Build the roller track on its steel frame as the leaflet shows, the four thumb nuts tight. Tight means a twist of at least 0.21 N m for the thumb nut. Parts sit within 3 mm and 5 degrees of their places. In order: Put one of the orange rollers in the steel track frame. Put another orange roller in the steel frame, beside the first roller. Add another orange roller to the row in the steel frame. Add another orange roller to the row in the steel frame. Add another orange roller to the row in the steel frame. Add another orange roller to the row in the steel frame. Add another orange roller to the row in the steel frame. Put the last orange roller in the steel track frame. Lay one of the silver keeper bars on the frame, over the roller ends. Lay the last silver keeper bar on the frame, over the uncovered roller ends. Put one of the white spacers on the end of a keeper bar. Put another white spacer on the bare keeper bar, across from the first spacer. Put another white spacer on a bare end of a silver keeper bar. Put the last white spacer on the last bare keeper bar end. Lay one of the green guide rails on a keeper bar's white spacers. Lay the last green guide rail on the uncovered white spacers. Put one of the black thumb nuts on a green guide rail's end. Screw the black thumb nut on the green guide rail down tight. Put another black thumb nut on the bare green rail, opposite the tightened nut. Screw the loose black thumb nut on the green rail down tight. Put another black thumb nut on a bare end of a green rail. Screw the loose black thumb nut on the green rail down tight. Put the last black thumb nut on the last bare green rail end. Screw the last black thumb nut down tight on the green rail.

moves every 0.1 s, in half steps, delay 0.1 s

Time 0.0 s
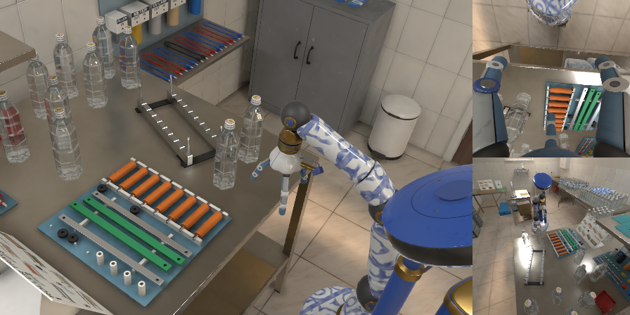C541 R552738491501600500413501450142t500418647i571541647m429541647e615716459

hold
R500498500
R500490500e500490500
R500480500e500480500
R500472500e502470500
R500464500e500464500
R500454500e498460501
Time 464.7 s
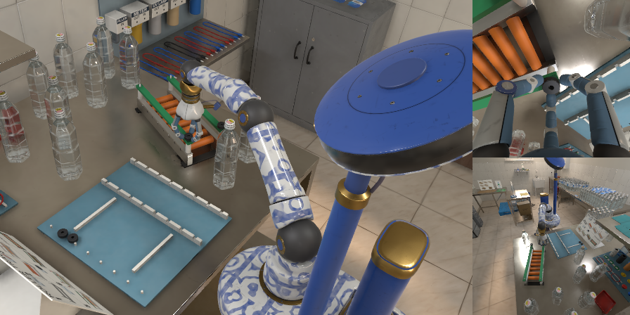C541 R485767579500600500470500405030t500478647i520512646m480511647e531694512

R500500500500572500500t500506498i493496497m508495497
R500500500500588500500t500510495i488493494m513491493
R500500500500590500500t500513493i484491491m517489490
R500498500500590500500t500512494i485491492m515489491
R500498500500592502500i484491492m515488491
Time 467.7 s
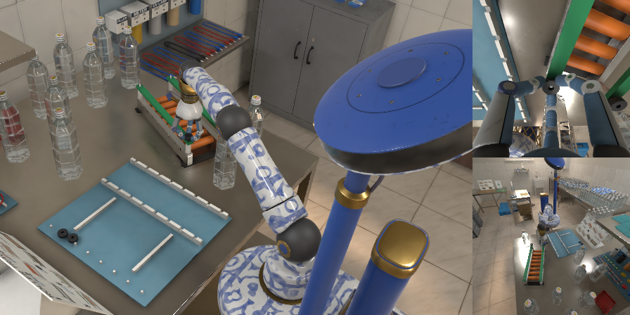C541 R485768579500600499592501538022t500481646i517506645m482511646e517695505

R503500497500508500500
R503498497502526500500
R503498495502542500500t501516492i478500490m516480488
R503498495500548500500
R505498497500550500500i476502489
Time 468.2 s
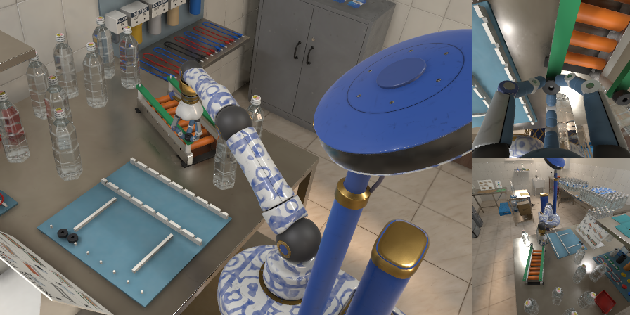C541 R485768579499600500598501522022t500481645i518505645m483510646e516694504

R505498497500550500500i475504489m513479488
R505496497500544500500t501515493i475507489m512477488
R502498499500500500500
hold
R502498499
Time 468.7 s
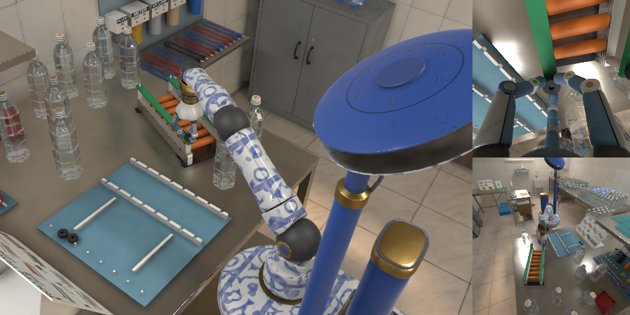C541 R485768579499600500600501496021t500482645i518503645m485512645e516694503

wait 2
Rt501513494i477505491m513478489
R502500499t500507497i489501496m507492496
Rt500499500i500501500m500499500
Ri501501500m499500500
R502500499t500499500i501502500m498500500
Rt500499500i501502500m497500500
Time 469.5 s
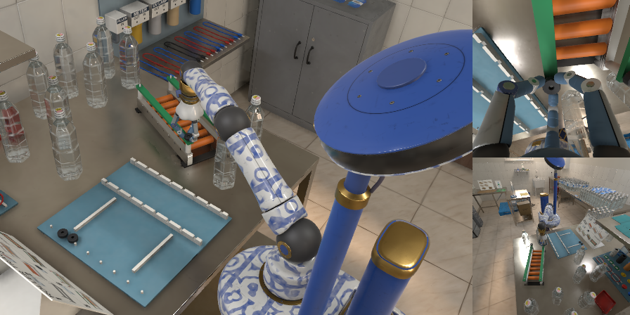C541 R485768579499600500600501496026t500479646i521503645m483514646e516694503

R500494498t500497500i502503500m497501500
R500478498t500491500i506508501m493502500
R497462495500498500500t500491500i505510501m493502500
R483458477500486500500m494501501
R464464456500470500500
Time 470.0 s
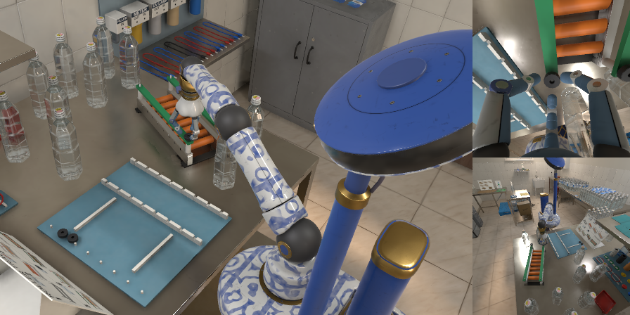C541 R484762577499600500600501500043t500470646i526513646m476515646e516692501

R441480425500452500500t500500501
R425496405500434498500m499500500
R420506399500422498500
R421512404500416500500
R427516407500414500500
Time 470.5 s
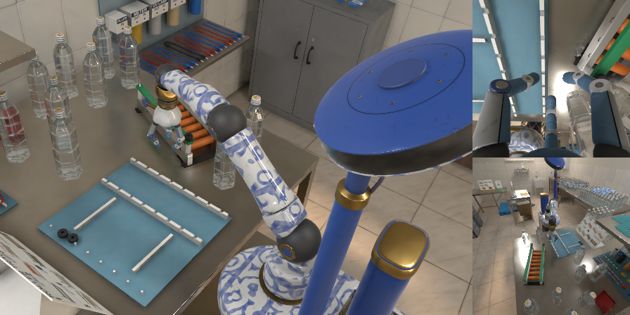C541 R466760556500600501586500552044t500470647i527514646m474515647e512684490

R430518410500412500500
R431520414500412498500
R434520419500414498500
R434522417500412500500
R436522418500412500500
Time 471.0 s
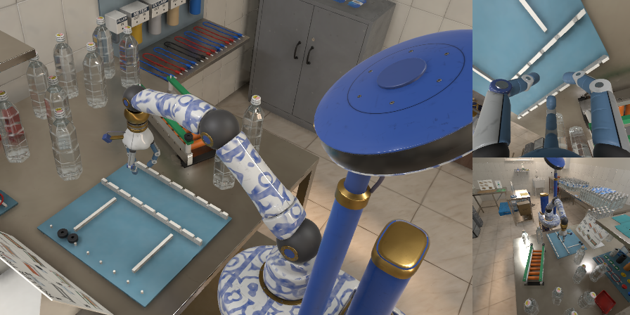C541 R447765533500600501520499598044t500470647i527514646m474515647e507681481

R436524420500414500500
R434526417500412500500
R433528415500412500500
R431530412500412500500
R426532409500414500500
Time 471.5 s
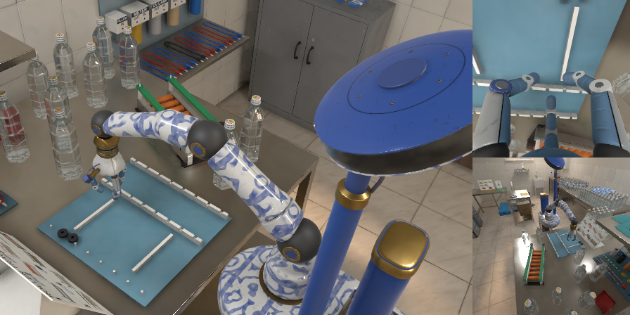C541 R429772511500600501443500582044t500470647i527514646m474515647e500686476

R423536404500416500500
R425540407500426500500
R431542412500436502500
R449538433500456502500
R469530459500474502500
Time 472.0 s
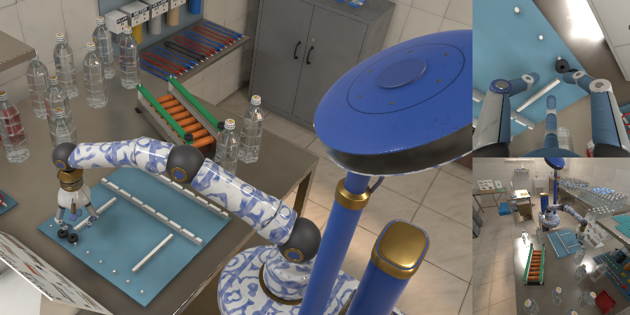C541 R410783487501600500403500526044t500470647i527514646m474515647e488700469

R486518482
hold
R500500502500500500500
hold
hold
